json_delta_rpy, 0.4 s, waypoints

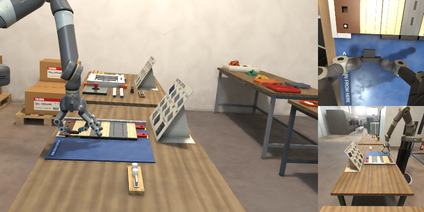R 282 -317 48, 14 1 -99, 39 -92 5, 33, tips 0 -30 158, 30 114 166, 0 27 160, -30 114 166. Base. Camera -1004 -1051 541, 94 26 -23, 28 -96 9

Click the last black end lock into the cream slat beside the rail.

{"arm": {"position": {"x": 17.7, "y": 10.7, "z": -35.5}, "rotation": {"roll": 0.0, "pitch": -0.3, "yaw": 0.0}, "grip": 0.19, "thumb": {"thumb_x": 0.0, "thumb_y": 1.4, "thumb_z": -1.3}, "index": {"index_x": 0.0, "index_y": -0.1, "index_z": 0.1}, "middle": {"middle_x": 0.0, "middle_y": -2.1, "middle_z": -0.1}, "ring": {"ring_x": 0.0, "ring_y": 0.3, "ring_z": -0.2}}}
